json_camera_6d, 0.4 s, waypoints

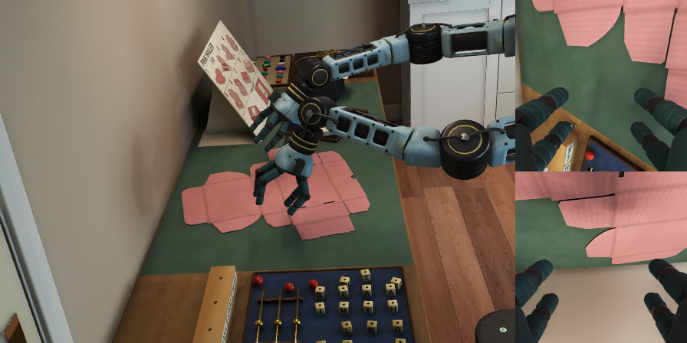R 8 -91 1773, -64 75 17, 14 33 -93, 87, tips 19 -52 131, 19 51 131, -19 52 131, -19 -51 131. L 38 63 1473, -40 84 36, 90 30 31, 59, tips 19 38 131, 19 -38 131, -19 -38 131, -19 38 131. Base. Camera 1640, -11 -88 -46
{"right": {"position": [0.008, -0.091, 1.773], "rotation": [0.757, 0.573, 0.315, 0.138, 0.331, -0.934], "gripper": 0.087, "thumb": [0.019, -0.052, 0.131], "index": [0.019, 0.051, 0.131], "middle": [-0.019, 0.052, 0.131], "ring": [-0.019, -0.051, 0.131]}, "left": {"position": [0.038, 0.063, 1.473], "rotation": [-0.153, -0.446, 0.882, 0.904, 0.297, 0.307], "gripper": 0.059, "thumb": [0.019, 0.038, 0.131], "index": [0.019, -0.038, 0.131], "middle": [-0.019, -0.038, 0.131], "ring": [-0.019, 0.038, 0.131]}, "base": [0.000, 0.000, 0.000]}

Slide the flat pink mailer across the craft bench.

{"right": {"position": [0.021, -0.036, 1.802], "rotation": [0.733, 0.597, 0.326, 0.137, 0.340, -0.931], "gripper": 0.087, "thumb": [0.019, -0.052, 0.131], "index": [0.019, 0.052, 0.131], "middle": [-0.019, 0.052, 0.131], "ring": [-0.019, -0.052, 0.131]}, "left": {"position": [0.050, 0.116, 1.505], "rotation": [-0.153, -0.438, 0.886, 0.895, 0.318, 0.312], "gripper": 0.060, "thumb": [0.019, 0.038, 0.131], "index": [0.019, -0.038, 0.131], "middle": [-0.019, -0.038, 0.131], "ring": [-0.019, 0.038, 0.131]}, "base": [0.000, 0.000, 0.000]}
